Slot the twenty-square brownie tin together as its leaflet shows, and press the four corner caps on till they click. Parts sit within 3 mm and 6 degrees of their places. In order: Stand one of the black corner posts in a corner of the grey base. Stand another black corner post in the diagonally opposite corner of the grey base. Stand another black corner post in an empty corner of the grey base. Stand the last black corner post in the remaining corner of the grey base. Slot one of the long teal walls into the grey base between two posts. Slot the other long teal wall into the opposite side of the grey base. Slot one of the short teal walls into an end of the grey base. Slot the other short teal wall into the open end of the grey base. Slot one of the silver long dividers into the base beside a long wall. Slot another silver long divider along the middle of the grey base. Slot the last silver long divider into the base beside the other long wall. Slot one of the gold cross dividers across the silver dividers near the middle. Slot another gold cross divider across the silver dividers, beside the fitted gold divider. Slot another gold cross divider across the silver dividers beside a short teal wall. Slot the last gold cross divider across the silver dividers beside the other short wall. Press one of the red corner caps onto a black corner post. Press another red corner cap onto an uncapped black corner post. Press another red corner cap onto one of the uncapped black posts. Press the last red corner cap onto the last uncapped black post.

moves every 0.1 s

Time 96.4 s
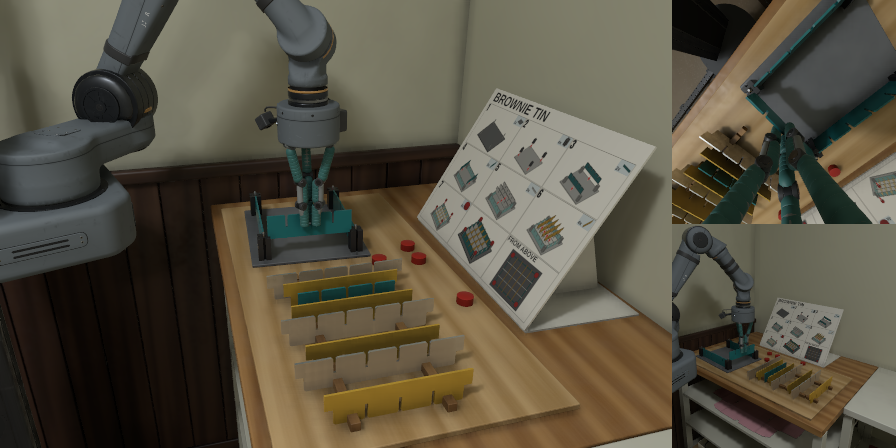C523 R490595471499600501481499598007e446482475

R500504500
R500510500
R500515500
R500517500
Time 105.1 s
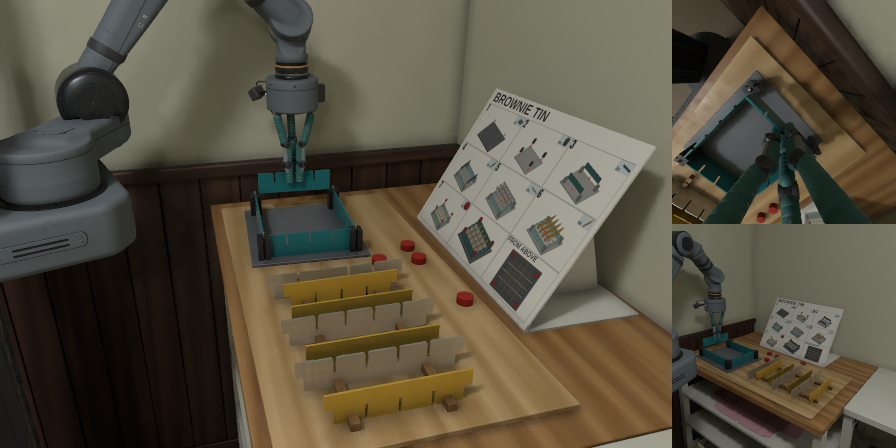C523 R480594521499600500481500598007e437486500

R499505500
R499505500
R500503500
hold
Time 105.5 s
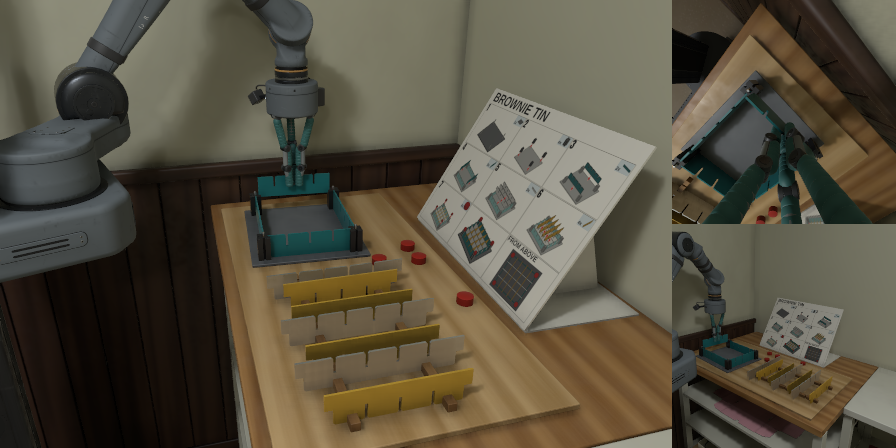C523 R480595521499600500481500598007e438486500

hold
hold
R500504499
R500510499
R500515500
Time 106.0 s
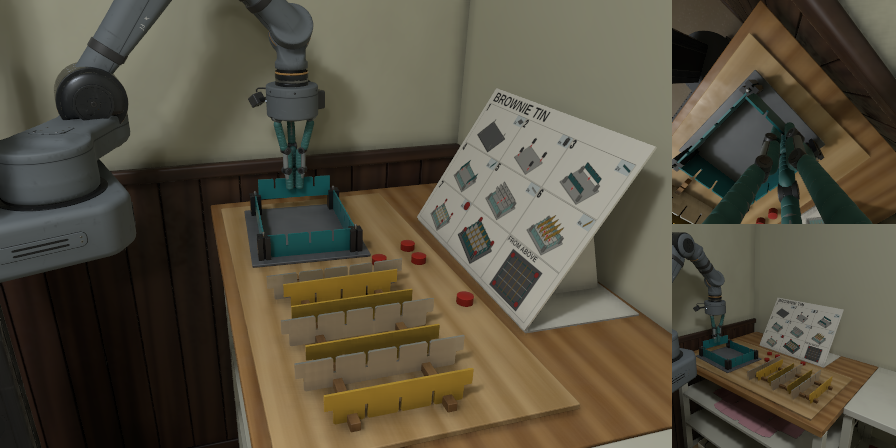C523 R480597521499600500481500598007e438487501

R500517501
R500515500
R500512500
R500506500
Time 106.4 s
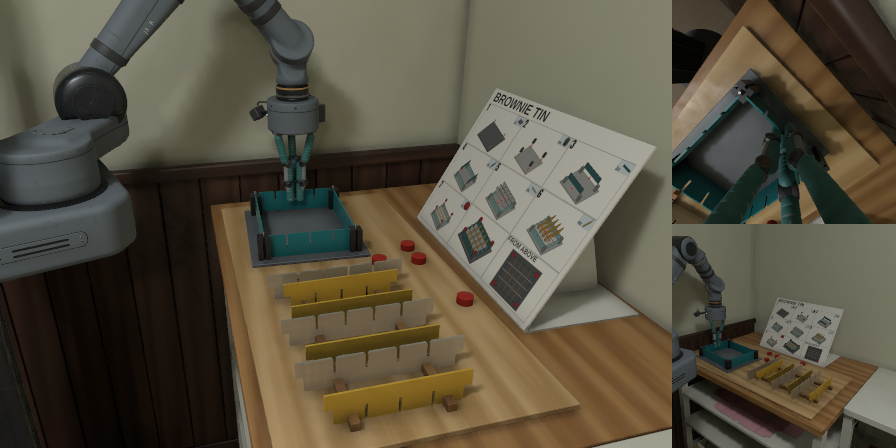C523 R480603521499600500481500598007e441490502

hold
hold
R500500500500500500515
hold
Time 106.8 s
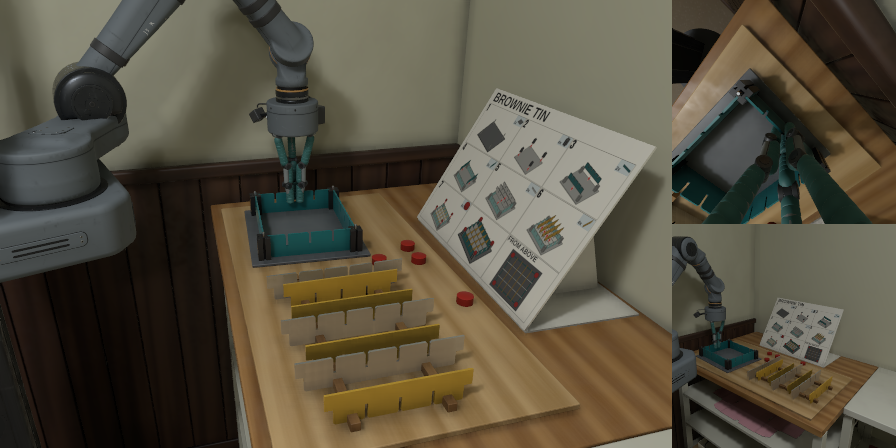C523 R480604521499600500481500598008e441490502

hold
hold
hold
hold
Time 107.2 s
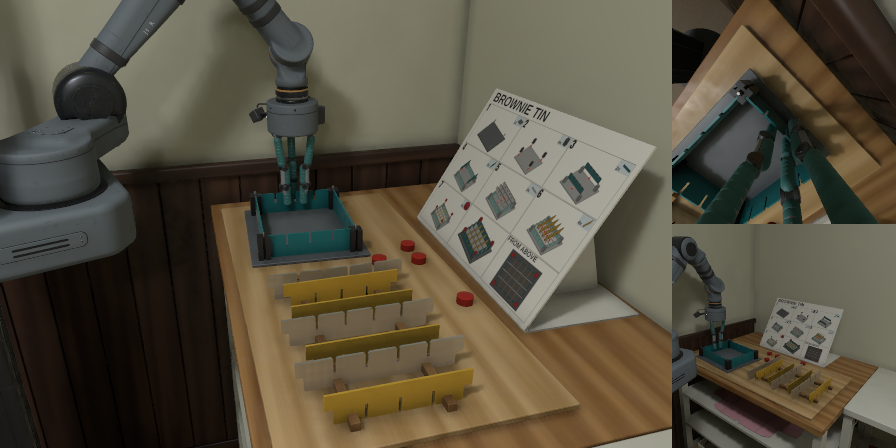C523 R480604521499600500481500598022e441490502

R500497500
R500491500
R500482499
R500472497
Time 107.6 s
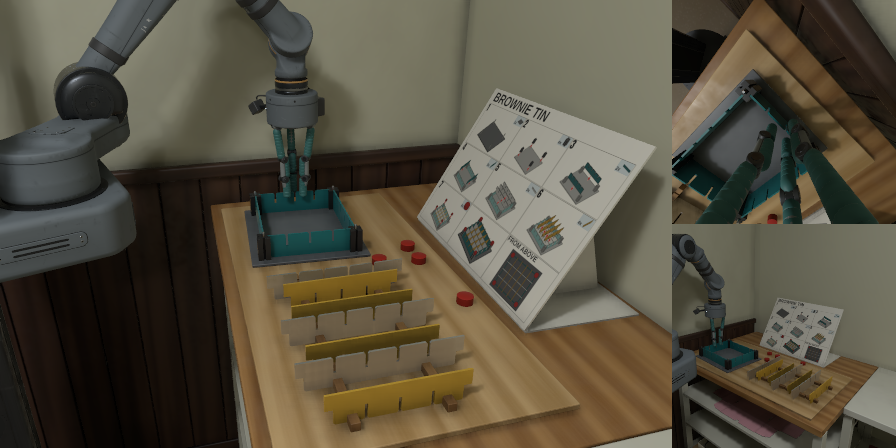C523 R480599521499600500481500598022e439488501

R503472489500500500503
R507481476
R510491463500499500500
R512497455
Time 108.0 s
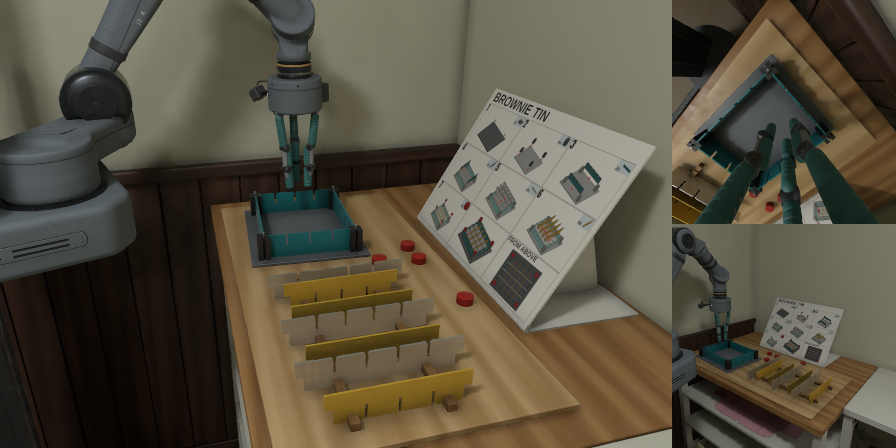C523 R483591511500600501480499598025e437483494

R513499452499499501500
R514500451499499501500
R514501451499499500500
R513500451500499500500
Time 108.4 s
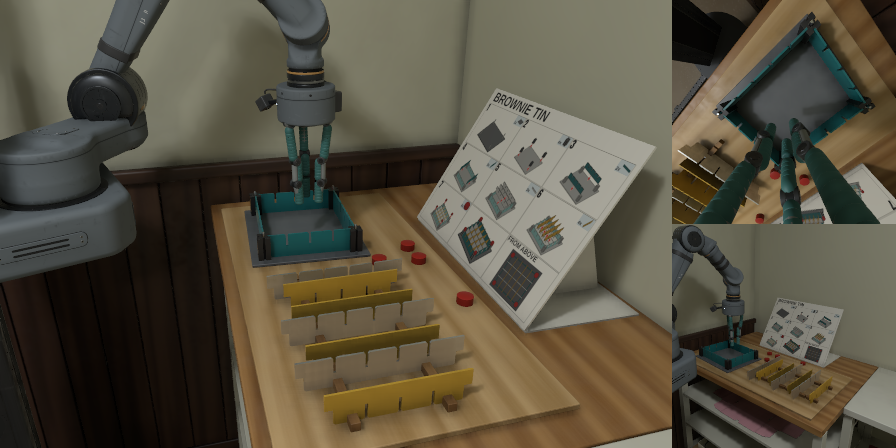C523 R489591487500600501478499598025e442481484

R513499451500499500500
R513500451499499500500
R513501452499499500500
R513500452499499500500
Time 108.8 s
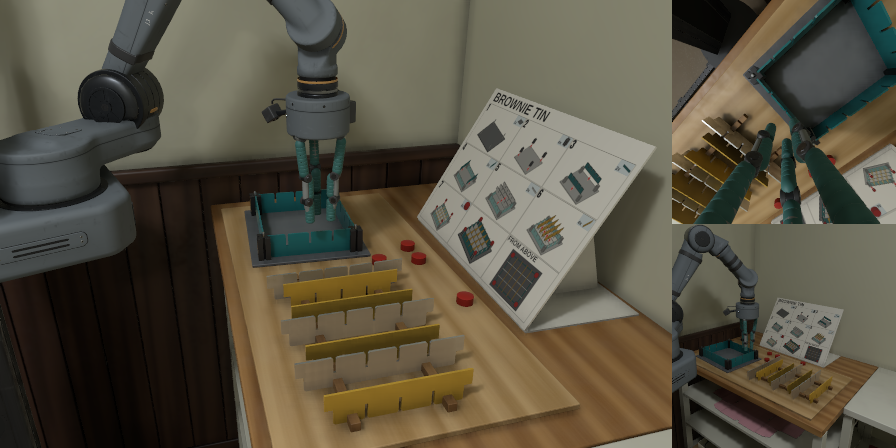C523 R495591466500600501477499597025e448481474

R513500451499499500500
R513500451499499500500
R512503456
R510509464500499500500e515510480
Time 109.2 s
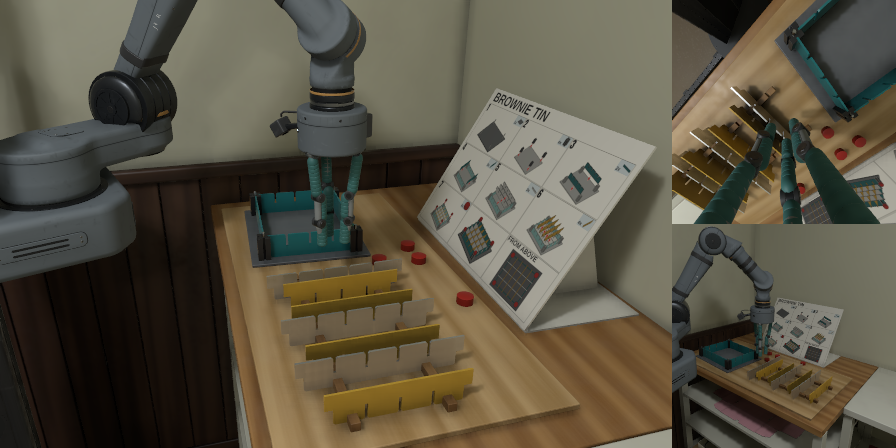C523 R500592446499600501475499597025e455483463

R507513477
R503514491
R501511498
hold
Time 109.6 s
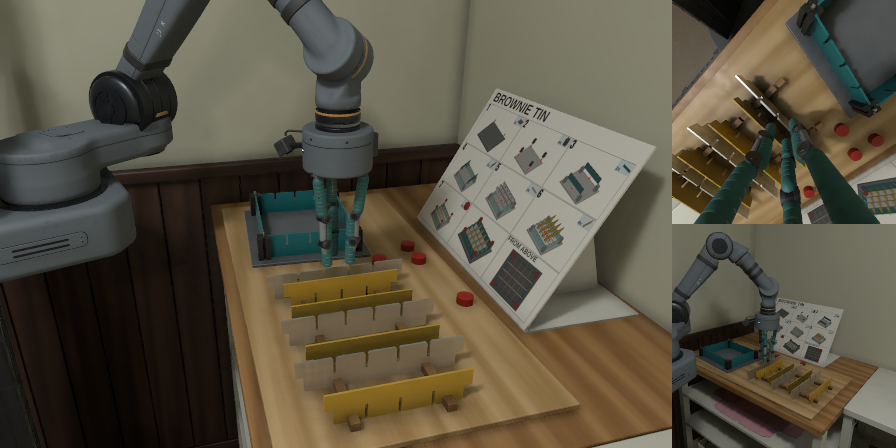C523 R501598441499600501475499597025e459486459

hold
hold
hold
hold
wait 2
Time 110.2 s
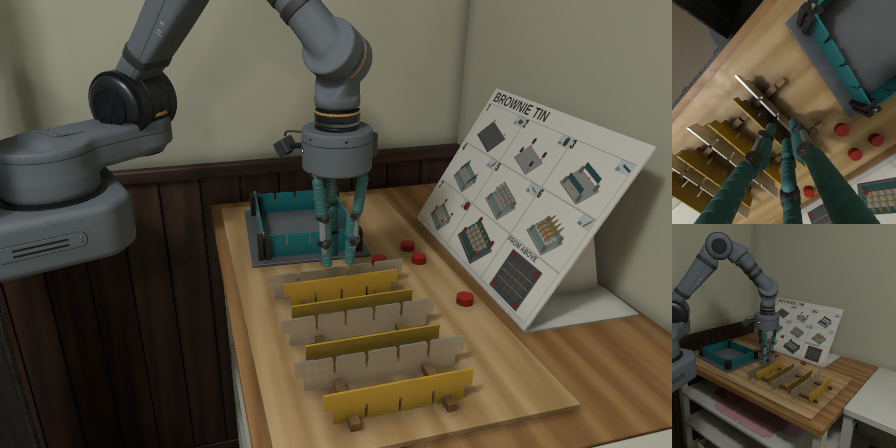C523 R501597442499600501475499597025e459486459

R500504500
R500508500
R500513500
R500517500
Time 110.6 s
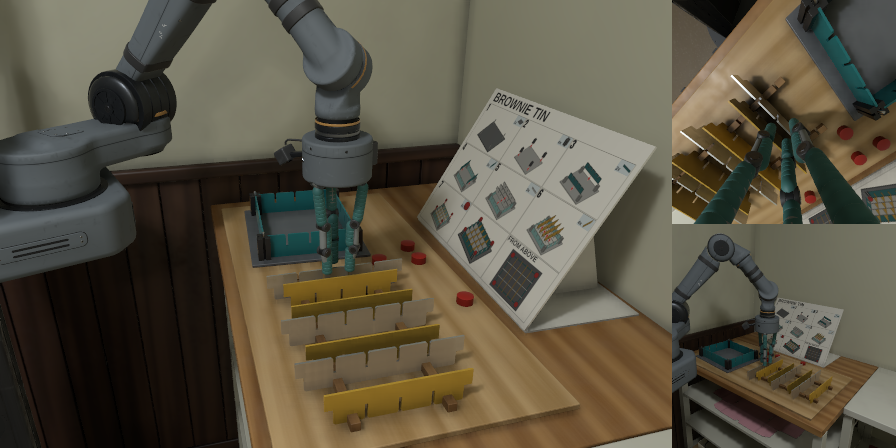C523 R501602441499600501475499597025e460488458

R500515500
R500510500499500500475
R500505500
R500502500
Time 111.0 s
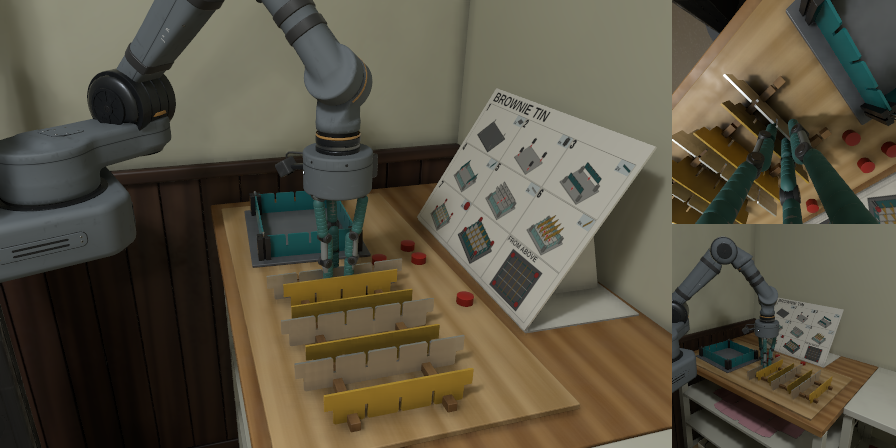C523 R501606441499600500475500597022e463490458

R500501500
hold
hold
hold
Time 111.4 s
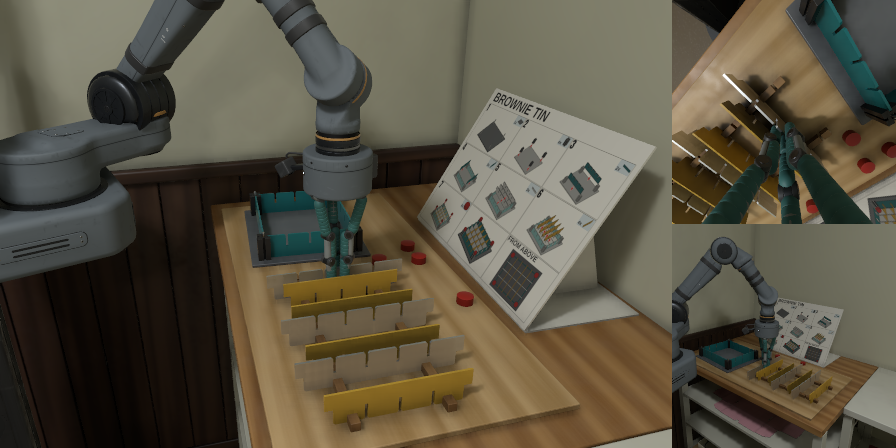C523 R501606442499600500475500597008e463490458

R500494500
R500487500
R499476500
R499467501500499500500
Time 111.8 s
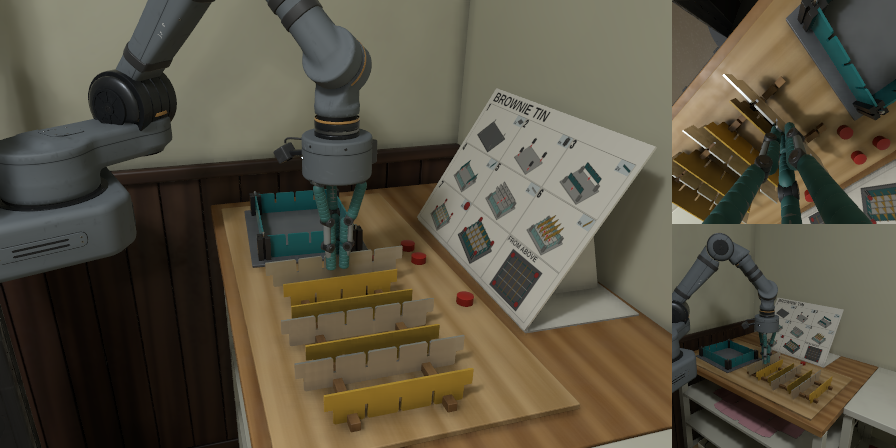C523 R501598442500600500475500597007e460487459

R498466506501495500500
R494471512501491500500
R489483523500482500500
R484494534500473501500
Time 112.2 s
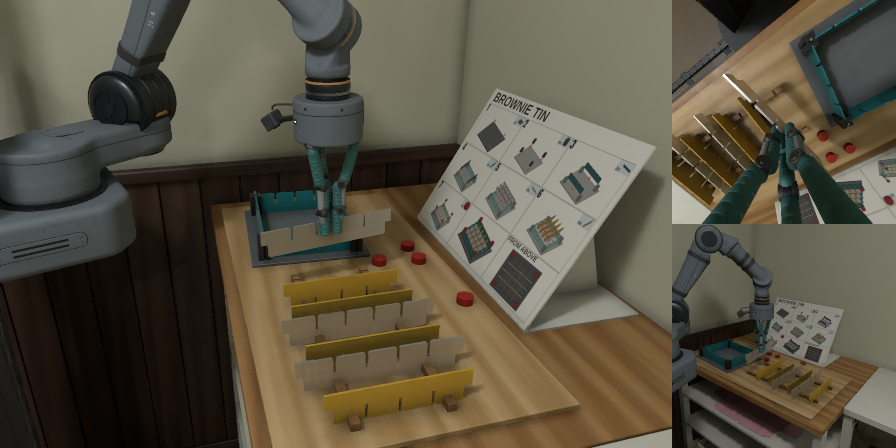C523 R498588449500600500455500589007e452481463

R481499539499468501500
R481500540500467500500
R481500540500468500500
R480500540500468501500
